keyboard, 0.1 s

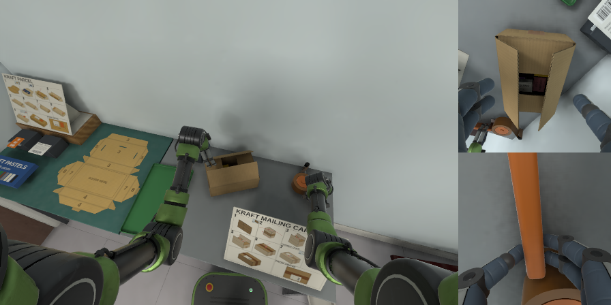R 437 974 417, -1 100 7, -99 0 -12, 18, tips 0 -18 145, 12 17 146, -12 17 146. L -90 749 537, 25 97 6, -21 0 98, 95, tips 0 56 146, 12 -56 147, -12 -56 147. Base. Camera 1009, 0 81 59, 100 0 0

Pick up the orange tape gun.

R> x17 thumb 0 4 -3 index 0 -3 -2 middle 0 -4 -2
